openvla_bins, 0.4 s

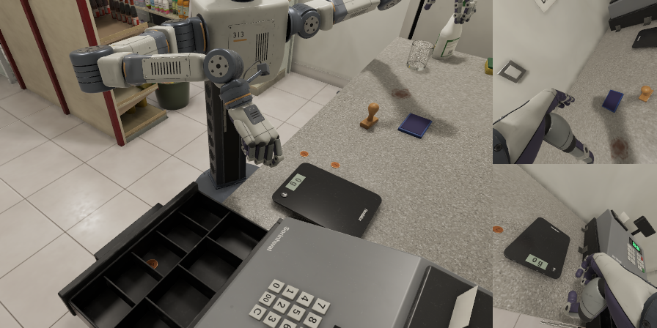R 30 -5 785, -3 80 60, 69 46 -56, 17, tips 17 25 106, 17 69 108, 6 43 74, -10 40 66, -21 39 60. L 568 -438 1006, -2 75 67, -39 -62 68, 96, tips 15 12 123, 21 -106 124, 4 -106 125, -13 -107 122, -28 -104 102. Base. Camera 626, 2 -75 -67

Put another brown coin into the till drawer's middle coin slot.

176 99 178 139 109 111 45 128 128 128 128 128 128 128 128 128 128 128 128 128 128 128 128 128 128 128 128 128 255 128 128 128 128 128 128 128 128 128 128 128 128 128 128 128 128 128 128
